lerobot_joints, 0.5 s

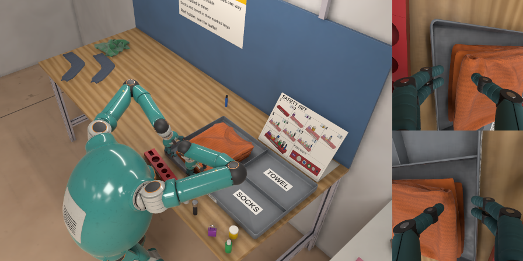R joints 113 56 -87 134 -109 81 106, 413 -83 86, 36 1 -93, -93 0 -36, 46, tips 0 -32 146, 12 31 147, -12 31 147. L joints 107 60 -81 136 -111 85 103, 417 106 90, 38 1 -92, 92 1 38, 47, tips 0 32 146, 12 -31 147, -12 -31 147. Torso joints 427. Base. Camera -358 -1032 1488, 46 58 -68, 78 -63 -1
{"right_j1.pos": 112.8, "right_j2.pos": 56.2, "right_j3.pos": -86.8, "right_j4.pos": 134.0, "right_j5.pos": -109.2, "right_j6.pos": 80.6, "right_j7.pos": 105.7, "right_grip.pos": 37, "right_thumb_x.pos": 0.0, "right_thumb_y.pos": -32.2, "right_thumb_z.pos": 145.9, "right_index_x.pos": 11.5, "right_index_y.pos": 30.9, "right_index_z.pos": 147.0, "right_middle_x.pos": -11.5, "right_middle_y.pos": 31.1, "right_middle_z.pos": 146.8, "left_j1.pos": 107.5, "left_j2.pos": 59.6, "left_j3.pos": -81.4, "left_j4.pos": 135.8, "left_j5.pos": -110.9, "left_j6.pos": 85.0, "left_j7.pos": 103.0, "left_grip.pos": 37, "left_thumb_x.pos": 0.0, "left_thumb_y.pos": 32.4, "left_thumb_z.pos": 145.6, "left_index_x.pos": 11.5, "left_index_y.pos": -31.3, "left_index_z.pos": 146.8, "left_middle_x.pos": -11.5, "left_middle_y.pos": -31.3, "left_middle_z.pos": 146.7, "t1.pos": 426.9, "forward.pos": 0.0, "left.pos": 0.0, "turn_left.pos": 0.0}

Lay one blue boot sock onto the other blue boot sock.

{"right_j1.pos": 117.9, "right_j2.pos": 59.4, "right_j3.pos": -80.1, "right_j4.pos": 128.0, "right_j5.pos": -91.0, "right_j6.pos": 82.4, "right_j7.pos": 95.3, "right_grip.pos": 39, "right_thumb_x.pos": 0.0, "right_thumb_y.pos": -33.8, "right_thumb_z.pos": 145.9, "right_index_x.pos": 11.5, "right_index_y.pos": 32.8, "right_index_z.pos": 147.0, "right_middle_x.pos": -11.5, "right_middle_y.pos": 32.8, "right_middle_z.pos": 146.9, "left_j1.pos": 114.0, "left_j2.pos": 62.4, "left_j3.pos": -76.0, "left_j4.pos": 129.7, "left_j5.pos": -92.5, "left_j6.pos": 86.0, "left_j7.pos": 93.9, "left_grip.pos": 39, "left_thumb_x.pos": 0.0, "left_thumb_y.pos": 34.0, "left_thumb_z.pos": 145.6, "left_index_x.pos": 11.5, "left_index_y.pos": -32.8, "left_index_z.pos": 146.8, "left_middle_x.pos": -11.5, "left_middle_y.pos": -32.8, "left_middle_z.pos": 146.7, "t1.pos": 425.8, "forward.pos": 0.0, "left.pos": 0.1, "turn_left.pos": 0.0}
